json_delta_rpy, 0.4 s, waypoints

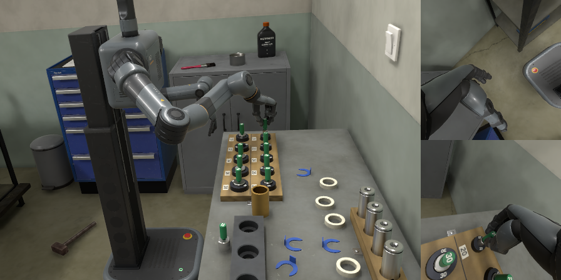R 543 -50 944, 4 4 -100, 80 60 6, 8, tips 16 33 123, 24 56 124, 6 58 124, -14 43 57. L 238 316 776, -62 9 -78, -78 -5 62, 96, tips 17 13 122, 29 -106 123, 6 -107 125, -18 -107 121. Base. Camera 492 -1485 1543, -10 90 -42, 99 8 -8

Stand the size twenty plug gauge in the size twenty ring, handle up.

{"right": {"position": {"x": -0.3, "y": 0.1, "z": -21.5}, "rotation": {"roll": -0.1, "pitch": 0.1, "yaw": 0.0}, "grip": 0.00, "thumb": {"thumb_x": 2.4, "thumb_y": 22.8, "thumb_z": -8.9}, "index": {"index_x": -1.0, "index_y": -11.6, "index_z": -4.7}, "middle": {"middle_x": 0.0, "middle_y": -13.0, "middle_z": -7.0}, "ring": {"ring_x": 0.1, "ring_y": 0.1, "ring_z": 0.0}}, "left": {"position": {"x": -0.2, "y": 0.0, "z": 0.0}}}
